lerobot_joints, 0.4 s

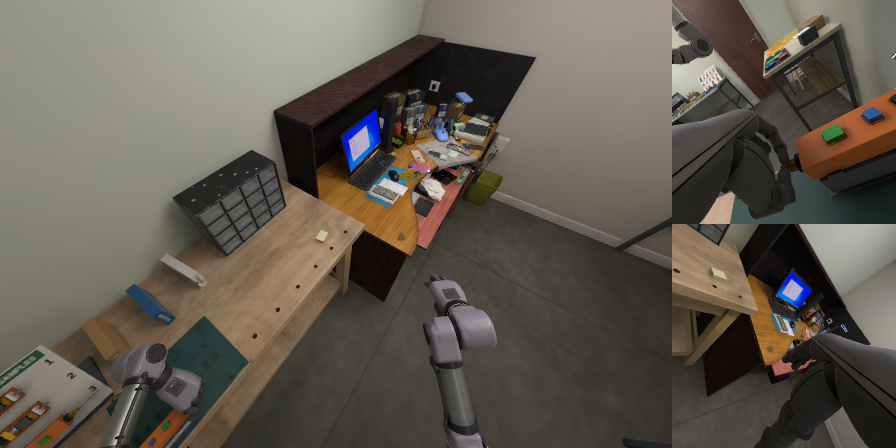R joints -6 6 121 -7 -73 0, 445 -337 1108, 8 -22 -97, 100 -2 9, 96, tips 15 -12 123, 26 105 124, 5 106 125, -16 106 122, -40 102 103. L joints -2 33 83 65 -107 -122, 272 417 942, -6 -2 -100, 53 85 -4, 0, tips 16 -35 108, 22 -54 110, 5 -45 63, -12 -42 56, -28 -39 51. Torso joints 698. Base. Camera 235 -7 1804, 61 -6 -79, -9 -100 0
{"right_j1.pos": -6.2, "right_j2.pos": 6.1, "right_j3.pos": 120.9, "right_j4.pos": -7.3, "right_j5.pos": -72.8, "right_j6.pos": 0.1, "right_grip.pos": 100, "right_thumb_x.pos": 15.1, "right_thumb_y.pos": -12.1, "right_thumb_z.pos": 123.0, "right_index_x.pos": 25.9, "right_index_y.pos": 105.4, "right_index_z.pos": 124.4, "right_middle_x.pos": 5.0, "right_middle_y.pos": 106.3, "right_middle_z.pos": 125.3, "right_ring_x.pos": -16.1, "right_ring_y.pos": 106.2, "right_ring_z.pos": 121.7, "right_little_x.pos": -39.7, "right_little_y.pos": 102.0, "right_little_z.pos": 103.2, "left_j1.pos": -2.3, "left_j2.pos": 33.2, "left_j3.pos": 83.2, "left_j4.pos": 64.8, "left_j5.pos": -106.7, "left_j6.pos": -122.5, "left_grip.pos": 0, "left_thumb_x.pos": 15.6, "left_thumb_y.pos": -35.5, "left_thumb_z.pos": 108.3, "left_index_x.pos": 21.5, "left_index_y.pos": -54.3, "left_index_z.pos": 109.9, "left_middle_x.pos": 5.0, "left_middle_y.pos": -44.6, "left_middle_z.pos": 62.8, "left_ring_x.pos": -11.7, "left_ring_y.pos": -42.3, "left_ring_z.pos": 56.2, "left_little_x.pos": -27.6, "left_little_y.pos": -39.5, "left_little_z.pos": 51.2, "t1.pos": 697.5, "forward.pos": 0.0, "left.pos": 0.0, "turn_left.pos": 0.0}

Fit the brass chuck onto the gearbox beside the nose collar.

{"right_j1.pos": -6.3, "right_j2.pos": 6.0, "right_j3.pos": 120.9, "right_j4.pos": -7.3, "right_j5.pos": -72.8, "right_j6.pos": 0.1, "right_grip.pos": 100, "right_thumb_x.pos": 15.0, "right_thumb_y.pos": -12.0, "right_thumb_z.pos": 123.1, "right_index_x.pos": 25.9, "right_index_y.pos": 105.4, "right_index_z.pos": 124.4, "right_middle_x.pos": 5.0, "right_middle_y.pos": 106.3, "right_middle_z.pos": 125.3, "right_ring_x.pos": -16.1, "right_ring_y.pos": 106.2, "right_ring_z.pos": 121.8, "right_little_x.pos": -39.7, "right_little_y.pos": 102.0, "right_little_z.pos": 103.2, "left_j1.pos": -2.7, "left_j2.pos": 33.6, "left_j3.pos": 83.4, "left_j4.pos": 65.2, "left_j5.pos": -106.4, "left_j6.pos": -122.5, "left_grip.pos": 0, "left_thumb_x.pos": 16.6, "left_thumb_y.pos": -43.5, "left_thumb_z.pos": 104.3, "left_index_x.pos": 20.5, "left_index_y.pos": -45.4, "left_index_z.pos": 103.9, "left_middle_x.pos": 5.0, "left_middle_y.pos": -44.6, "left_middle_z.pos": 62.7, "left_ring_x.pos": -11.6, "left_ring_y.pos": -42.4, "left_ring_z.pos": 56.1, "left_little_x.pos": -27.4, "left_little_y.pos": -39.6, "left_little_z.pos": 51.2, "t1.pos": 697.5, "forward.pos": 0.2, "left.pos": -0.1, "turn_left.pos": 0.0}
